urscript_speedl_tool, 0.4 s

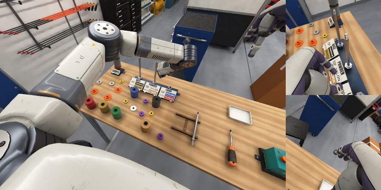R 361 190 373, 0 100 0, 43 0 90, 96, tips 15 -12 123, 21 106 124, 4 106 125, -13 107 122, -28 104 102. L 136 447 527, 24 92 32, 93 -12 -35, 10, tips 15 -29 124, 15 -65 126, 7 -43 74, -10 -40 66, -21 -39 60. Base. Head 25 51. Camera 646, 0 78 63, 100 0 0

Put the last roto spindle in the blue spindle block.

speedl(in_tool([0.000, 0.000, 0.000, 0.00, 0.00, 0.00]), a=5) # right
rq_move(0) # right
set_thumb([0.000, 0.000, 0.000]) # right
set_index([0.000, 0.000, 0.000]) # right
set_middle([0.000, 0.000, 0.000]) # right
set_ring([0.000, 0.000, 0.000]) # right
set_little([0.000, 0.000, 0.000]) # right
speedl(in_tool([-0.135, 0.175, 0.086, -0.32, -0.28, -0.03]), a=5) # left
rq_move(228) # left
set_thumb([0.000, 0.000, 0.000]) # left
set_index([0.000, 0.000, 0.000]) # left
set_middle([0.000, 0.000, 0.000]) # left
set_ring([0.000, 0.000, 0.000]) # left
set_little([0.000, 0.000, 0.000]) # left
set_base([0.000, 0.000, 0.000])
set_head([0.00, 0.00])
